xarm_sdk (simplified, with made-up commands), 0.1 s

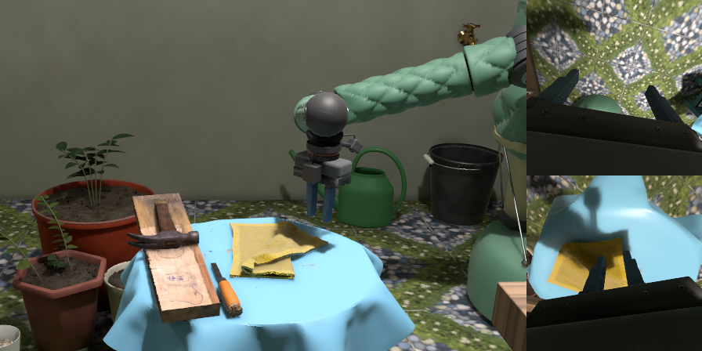R 446 -825 493, 0 0 -100, 71 70 0, 29. L 763 -13 651, 0 0 -100, 0 -100 0, 110. Camera 1724 -1057 1016, -94 8 -33, 8 100 3
right.set_servo_cartesian([446.0, -824.7, 493.2, -179.9, 0.1, 134.4])
right.set_gripper_position(224)
left.set_servo_cartesian([762.5, -13.0, 650.7, -179.9, 0.1, 0.0])
left.set_gripper_position(850)

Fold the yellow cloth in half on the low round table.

right.set_servo_cartesian([445.4, -825.1, 474.1, -179.9, 0.0, 133.9])
left.set_servo_cartesian([762.4, -13.1, 650.8, -179.9, 0.1, 0.0])
